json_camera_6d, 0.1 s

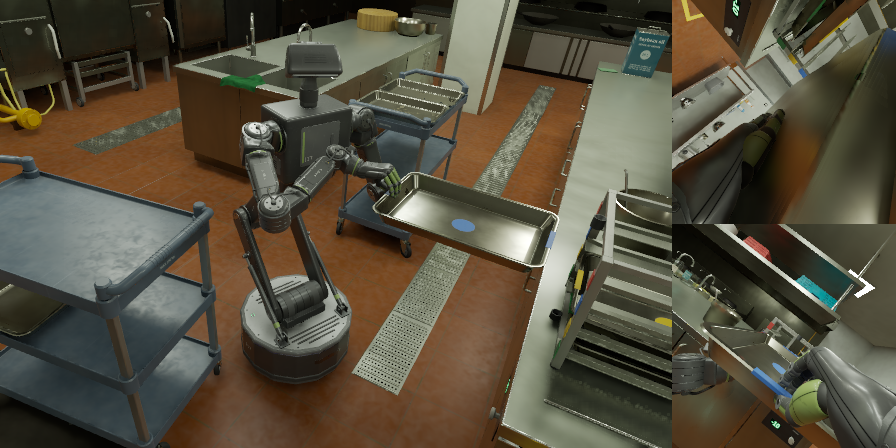R 190 -103 1482, 54 78 30, 79 -36 -50, 0, tips 16 40 122, 20 53 124, 4 49 124, -13 48 121, -28 50 109. L 364 -76 1431, 14 -51 -85, -13 -86 49, 30, tips 56 -104 74, 27 -144 97, 5 -153 102, -18 -145 97, -40 -124 84. Base. Camera 1762, 7 -83 -55
{"right": {"position": [0.190, -0.103, 1.482], "rotation": [0.280, -0.508, 0.815, 0.791, -0.359, -0.496], "gripper": 0.000, "thumb": [0.016, 0.040, 0.122], "index": [0.020, 0.053, 0.124], "middle": [0.004, 0.049, 0.124], "ring": [-0.013, 0.048, 0.121], "little": [-0.028, 0.050, 0.109]}, "left": {"position": [0.364, -0.076, 1.431], "rotation": [0.981, -0.037, 0.188, -0.127, -0.860, 0.494], "gripper": 0.030, "thumb": [0.056, -0.104, 0.074], "index": [0.027, -0.144, 0.097], "middle": [0.005, -0.153, 0.102], "ring": [-0.018, -0.145, 0.097], "little": [-0.040, -0.124, 0.084]}, "base": [0.000, 0.000, 0.000]}

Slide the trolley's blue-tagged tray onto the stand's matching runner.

{"right": {"position": [0.189, -0.103, 1.483], "rotation": [0.279, -0.510, 0.814, 0.796, -0.352, -0.493], "gripper": 0.000, "thumb": [0.014, 0.070, 0.107], "index": [0.019, 0.027, 0.108], "middle": [0.006, 0.032, 0.113], "ring": [-0.012, 0.046, 0.120], "little": [-0.028, 0.050, 0.109]}, "left": {"position": [0.363, -0.079, 1.429], "rotation": [0.982, -0.037, 0.185, -0.128, -0.853, 0.507], "gripper": 0.027, "thumb": [0.057, -0.103, 0.075], "index": [0.027, -0.140, 0.101], "middle": [0.004, -0.148, 0.106], "ring": [-0.018, -0.144, 0.099], "little": [-0.040, -0.124, 0.084]}, "base": [0.022, 0.001, 0.021]}
